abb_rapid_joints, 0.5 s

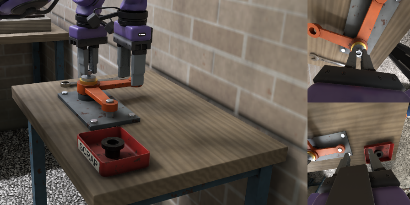R joints 139 52 47 105 -32 -100 67, 483 -262 148, 0 0 -100, 7 -100 0, 58. L joints 146 -10 37 93 2 -66 168, 457 -23 98, 0 0 -100, -97 -25 1, 18. Torso joints 684. Base. Camera 103 -1148 450, 42 84 -35, 90 -43 5
T_ROB_R: MoveAbsJ [139.3,51.6,47.4,105.2,-32.1,-99.5,67.3], vmax, fine, tool0;
T_ROB_R: g_MoveTo 58.3;
T_ROB_L: MoveAbsJ [146.1,-9.5,37.3,92.5,2.2,-65.6,167.7], vmax, fine, tool0;
T_ROB_L: g_MoveTo 18.1;
Set_torso [683.6];
Set_base [0.0,0.0,0.0];

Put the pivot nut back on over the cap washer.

T_ROB_R: MoveAbsJ [139.2,51.6,47.4,105.1,-32.2,-99.5,67.2], vmax, fine, tool0;
T_ROB_L: MoveAbsJ [135.1,1.5,49.5,92.7,-18.7,-72.4,116.8], vmax, fine, tool0;
T_ROB_L: g_MoveTo 0.0;
